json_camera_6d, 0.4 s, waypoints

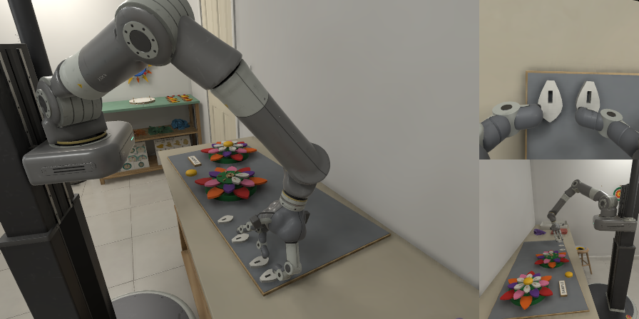R 78 264 691, -24 91 34, -43 -41 80, 34, tips 0 -30 158, 30 124 157, 0 28 160, -30 124 157. Base. Camera 563, -3 -92 -39
{"arm": {"position": [0.078, 0.264, 0.691], "rotation": [-0.870, -0.052, -0.490, -0.428, -0.412, 0.804], "gripper": 0.034, "thumb": [0.000, -0.030, 0.158], "index": [0.030, 0.124, 0.157], "middle": [0.000, 0.028, 0.160], "ring": [-0.030, 0.124, 0.157]}, "base": [0.000, 0.000, 0.000]}

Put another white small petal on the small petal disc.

{"arm": {"position": [0.080, 0.273, 0.683], "rotation": [-0.865, -0.050, -0.499, -0.440, -0.402, 0.803], "gripper": 0.035, "thumb": [0.000, -0.030, 0.158], "index": [0.030, 0.124, 0.157], "middle": [0.000, 0.028, 0.160], "ring": [-0.030, 0.124, 0.157]}, "base": [0.000, 0.000, 0.000]}
